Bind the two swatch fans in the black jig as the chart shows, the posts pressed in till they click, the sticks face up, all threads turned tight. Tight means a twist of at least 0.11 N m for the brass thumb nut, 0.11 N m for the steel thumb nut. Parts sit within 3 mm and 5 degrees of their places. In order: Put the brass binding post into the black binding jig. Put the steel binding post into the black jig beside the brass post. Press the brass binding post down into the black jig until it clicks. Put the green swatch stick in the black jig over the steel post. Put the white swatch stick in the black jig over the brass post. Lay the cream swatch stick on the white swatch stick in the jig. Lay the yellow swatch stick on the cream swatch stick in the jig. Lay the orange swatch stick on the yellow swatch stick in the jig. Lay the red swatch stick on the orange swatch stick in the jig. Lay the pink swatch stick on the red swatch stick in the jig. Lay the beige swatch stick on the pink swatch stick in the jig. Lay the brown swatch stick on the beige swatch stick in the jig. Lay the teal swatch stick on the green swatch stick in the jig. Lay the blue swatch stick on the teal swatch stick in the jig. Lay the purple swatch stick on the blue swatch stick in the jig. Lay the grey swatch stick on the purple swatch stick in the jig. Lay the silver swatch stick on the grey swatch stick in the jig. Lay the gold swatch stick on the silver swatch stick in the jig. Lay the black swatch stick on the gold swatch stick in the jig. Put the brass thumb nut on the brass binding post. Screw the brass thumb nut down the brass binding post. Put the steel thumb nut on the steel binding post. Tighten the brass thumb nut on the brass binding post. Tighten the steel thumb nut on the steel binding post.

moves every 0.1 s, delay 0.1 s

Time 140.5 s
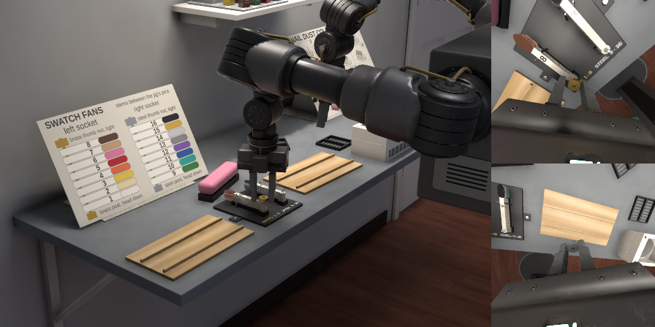C522 R548646679492598519520483596020e602547688 L509675625500600500600500492029e501579571

R519503510503453487500e511504509 L500500500501438500500e498507498
R517503511503453487500e510506510 L500500499500438500500e499501499
R515506514502452487500e509504508 L499499500500438500500e501498501
R514510519502450487500e511509511 L501500500500439500500e500501500
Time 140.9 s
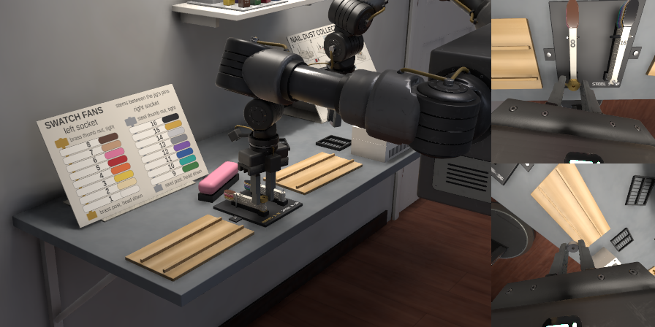C522 R556647683496598520456480588020e606548692 L509675625500600500573500569029e500582570

R511513524501447487500e512514513 L500500500500439500500e500501500
R506516529501443487500e512521516 L500500500500438500500e500499500
R501518532501447489500e509521514 L500500500500438500500e500500500
R498520533501456491500 L500500500500438500500e501498501
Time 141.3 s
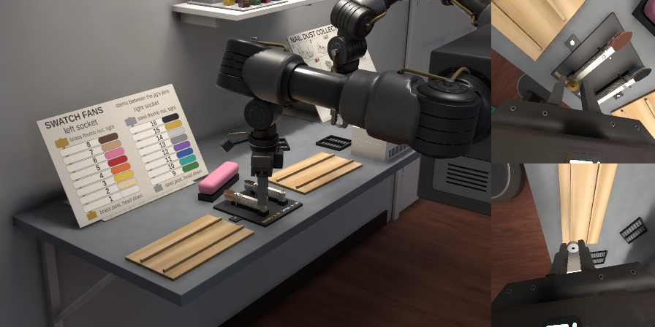C522 R560653693498598520404493528020e611555698 L509675625500600500488500599029e500582570

R496518530501471494500 L500500500500438500500
R495516527 L500500500500438500500e501500501
R495512520 L500500499500438500500e500499500
R497508514500500500500 L500500499500438501500e501498501
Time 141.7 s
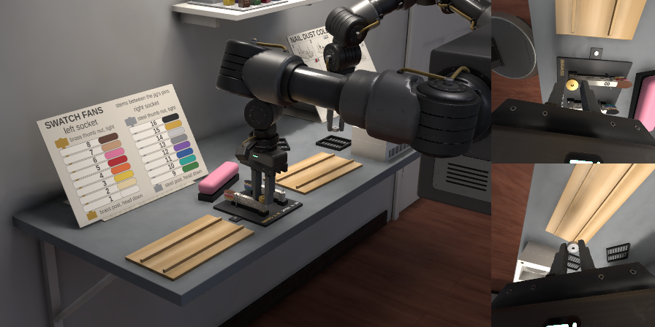C522 R559659704499598521400500494020e611559699 L509675625500600500425500566029e500583570

R498504507 L501500500500438500500e501498501
R499502503 L501500500501438500500
L500499500501439500500e499499499
L500500499500439500500
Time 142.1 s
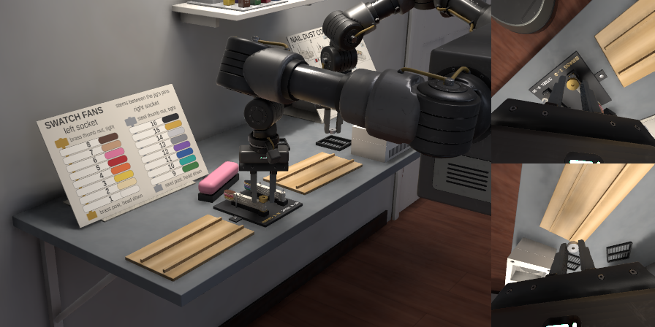C522 R558662708499598521400500494020e610561699 L509675625500600500401500489029e500582570

L500499500500450500500e500502500
L501501499500472500500
L499499500
hold
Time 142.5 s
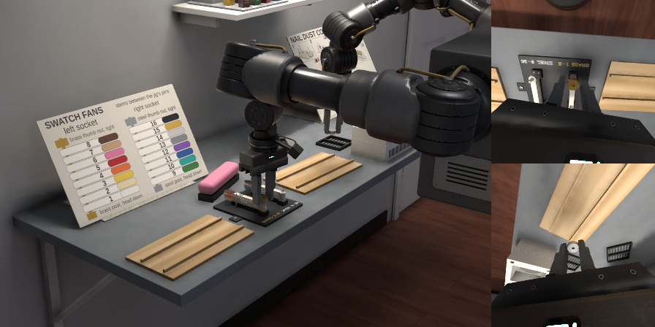C522 R558662708499598521400500494020e611561700 L509675625499600500428499430029e500583569

hold
L501500500500512500489
L500500500500526500500
L500500500500542500500
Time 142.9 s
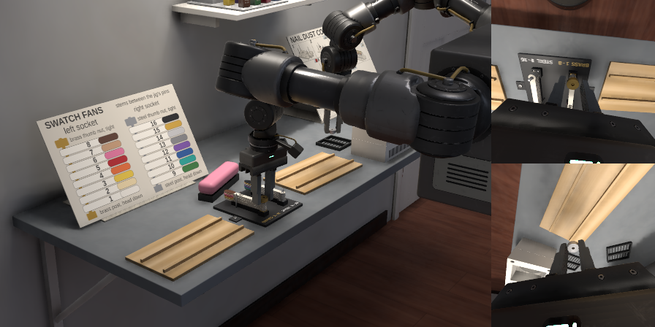C522 R558661708499598521400500494020e610561699 L509675625499600500422499437023e500583570

L500500499500553500500e504485503
L500500499499560500500
L499500499499562500497
L499500500500562500500
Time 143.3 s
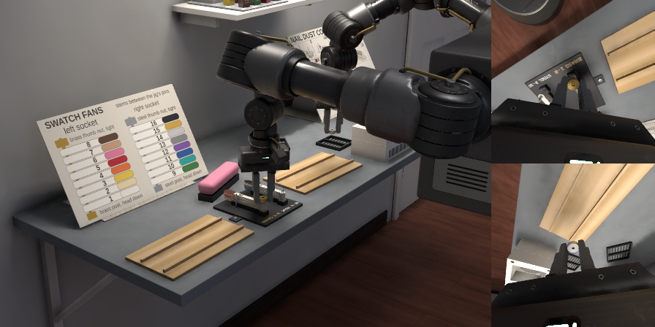C522 R558662708499598521400500494020e611562699 L510675625500600500400500493021e501578571

L499500500500562500500e507483505
L499500500500562500500
L499500500500562501500e506489505
L500500500500561501500
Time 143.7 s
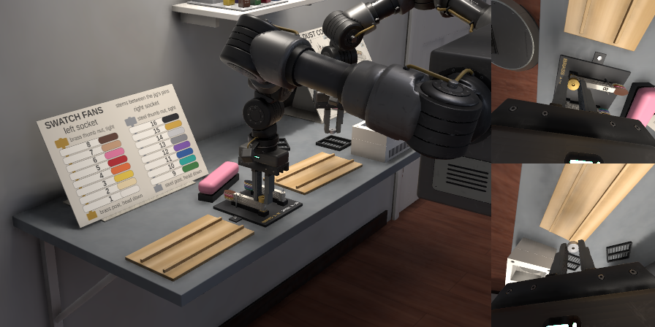C522 R558661707499598521400500494020e611561699 L509675625500600500436500577020e504572573

L500500500500561500500e501498501
L500500500500561500500e499501499
L500500500500562500500e499501499
L500500500500563500500e500501500
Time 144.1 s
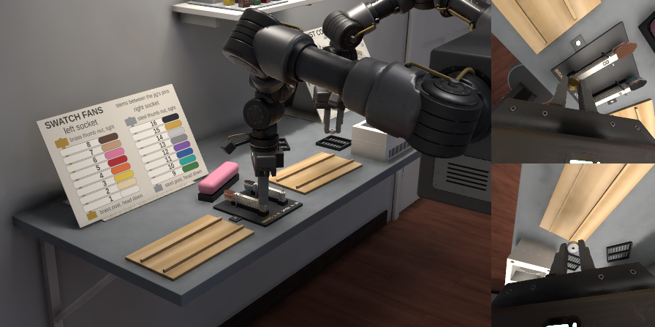C522 R558662708499598521400500494020e610561700 L509675625500600500502500600020e505571573

L500500500500562500500
L500500500500561500500e500500500
L500500500500562500500e499503500
L500500499500562500500
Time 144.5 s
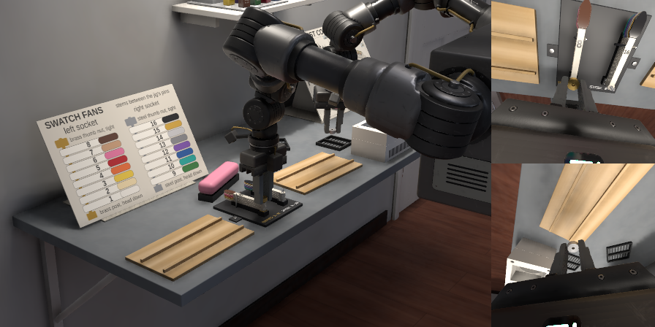C522 R558661708499598521400500494020e611561700 L509675625500600500582500557020e505571573

L499500499500562500500e501499501
L499500499500562500500e501499501
L499501500500562500500e500503501
L499500500500562500500e500500500
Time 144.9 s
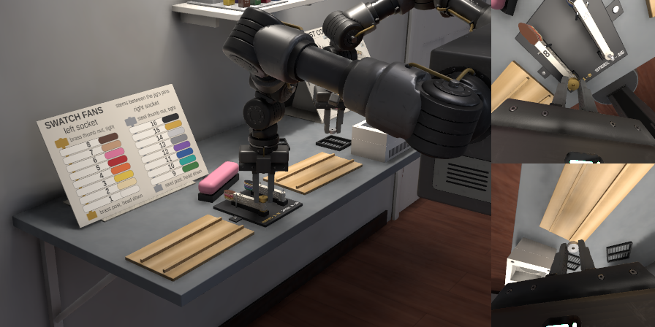C522 R558662708499598521400500494020e610561699 L510675625500600500599500488020e505571573

L499500500500562501500e499501499
L499500500500562501500e499501499
L500500500500562500500e500500500
L500500500500562500500
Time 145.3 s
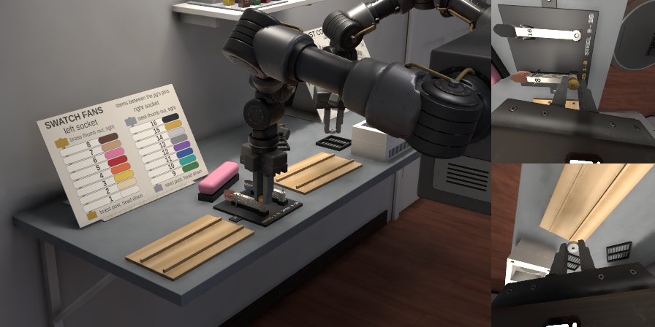C522 R558661708499598521400500494020e610561699 L509675625500600500558500418020e505571573

L500500500500556500509
L500500500500527500500
L500500500500493500500
L500500500500462500500
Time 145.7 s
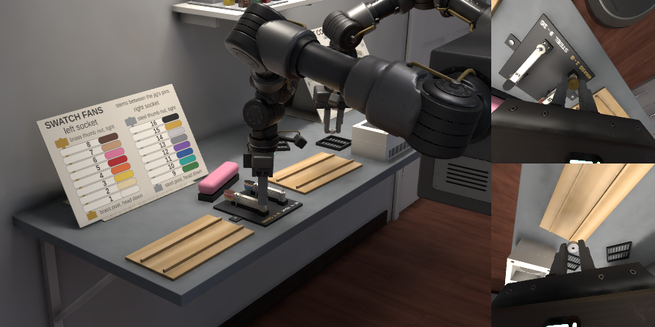C522 R558661708499598521400500494020e610561699 L509675625500600500493500400028e506569574

L500500500500446500500
L500500500500439500500
L500500499500439500500
L500500500500438500500
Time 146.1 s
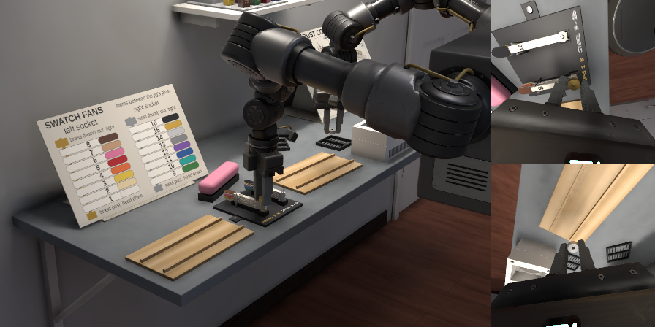C522 R558661708499598521400500494020e610561699 L509675625500600500552500415029e504573572

L500500500500438500500
L500501500500439500500
L500500500500439501500
L501500500500438501500e497512498
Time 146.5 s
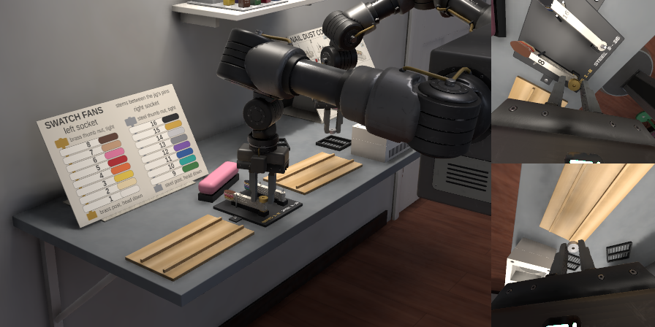C522 R558661708499598521400500494020e611561700 L509675625500600500600500491029e501581570

L500500500500438500500e499505499
L500500499500438500500e500499500
L500500499500438500500e499499499
L501499500500438500500e500499500
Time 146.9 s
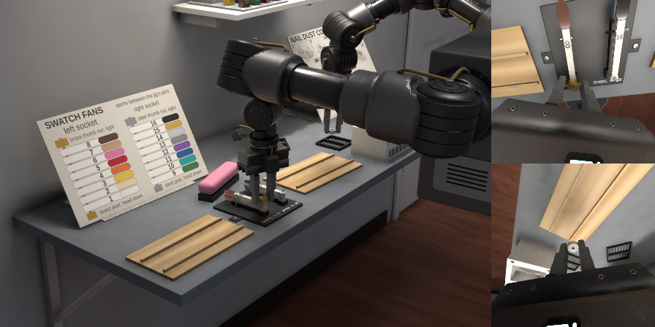C522 R558661708499598521400500494020e610561699 L509675625500600500574500568029e500582570

L500500500500438500500e500502500
L500499500500439501500e502499502
L500500500500438501500e499500500
L500500500500438500500e501499501
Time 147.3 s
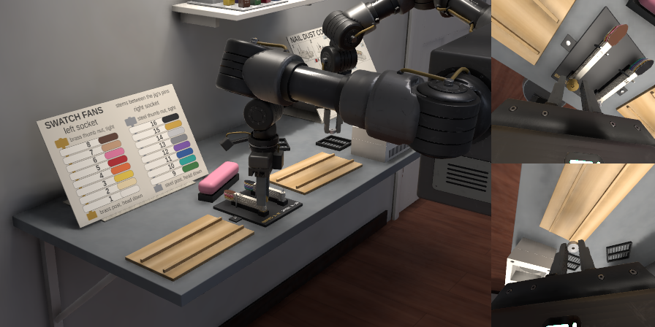C522 R558661708499598521400500494020e610561699 L509675625499600500500500600029e501582570

L500500500501439500500e498501498
L500500500500439500500e500500500
L500500499500438500500e499499499
L500500500500438500500e501499501
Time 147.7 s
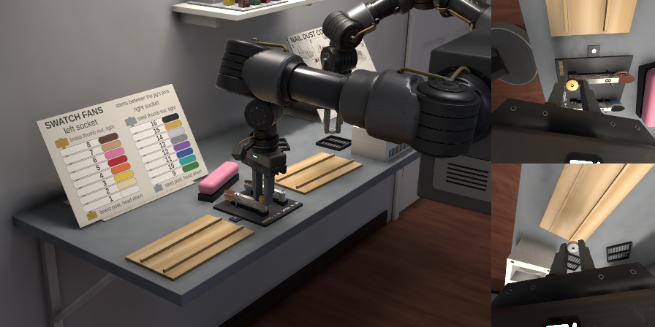C522 R558662708499598521400500494020e610561699 L509675625499600500433500575029e500583570

L500499500500438500500e501498501
L500500500500438500500e500502500
L500500500500439500500e500500500
L501500499501439500500
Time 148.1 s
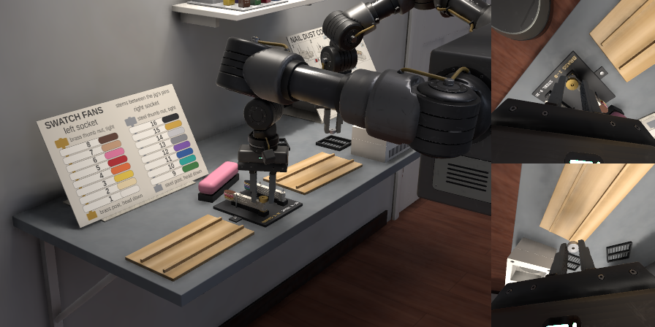C522 R558661708499598521400500494020e611561699 L509675625500600500400500501029e501582570

L500499500501442500500e498507497
L500500499500461500500
hold
L501500500500497500500
